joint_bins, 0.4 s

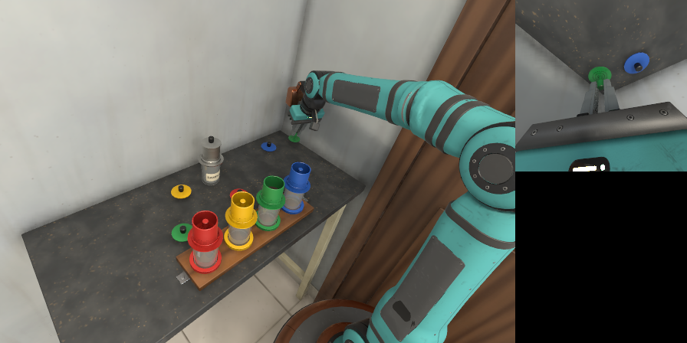R joints 13 -1 109 1 52 -3, 695 -139 83, 34 -6 -94, 17 98 0, 11. Camera 32 492 613, 62 -46 -63, -51 -85 12

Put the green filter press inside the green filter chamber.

110 105 134 120 145 150 1
